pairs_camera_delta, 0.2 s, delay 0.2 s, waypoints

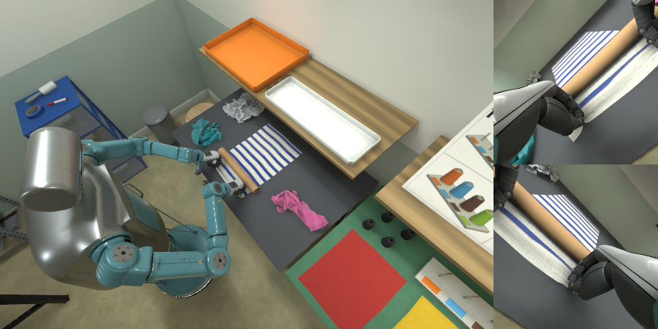R -42 138 1160, 13 50 86, 80 -57 21, 0, tips 14 44 121, 21 53 123, 5 55 123. L -163 4 1255, 14 49 86, -80 57 -20, 0, tips 15 -42 122, 21 -53 124, 4 -52 123. Base. Camera 1073, -13 -49 -86

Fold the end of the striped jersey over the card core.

R: position x=+2 y=+1 z=+2 rotation rx=+0.4 ry=+0.0 rz=+0.0 thumb thumb_x=+4 thumb_y=+17 thumb_z=-7 index index_x=+0 index_y=-10 index_z=-4 middle middle_x=+0 middle_y=-3 middle_z=-1 | L: position x=+1 y=+1 z=+3 rotation rx=+0.0 ry=-0.5 rz=-0.3 thumb thumb_x=+3 thumb_y=-20 thumb_z=-8 index index_x=-1 index_y=+12 index_z=-5 middle middle_x=+0 middle_y=+2 middle_z=-1 | base forward=+1 left=+0 turn_left=+0.0
